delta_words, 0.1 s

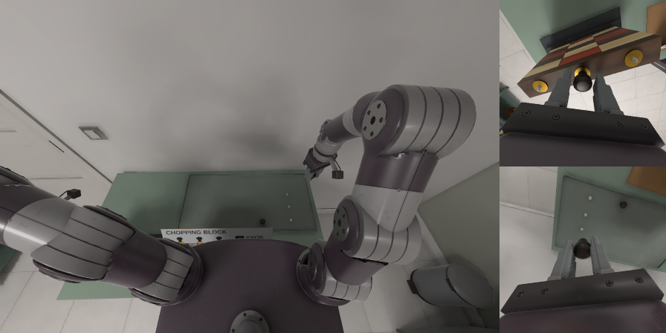R 238 577 373, 0 100 0, -90 0 -44, 28. L -584 644 177, 0 100 -2, 88 -1 -47, 39. Base. Head 0 54. Camera 947, 0 81 58, 100 0 0

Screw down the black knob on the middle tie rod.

R right 0 close 28 L right 0 ccw 29 B500500500 E501500
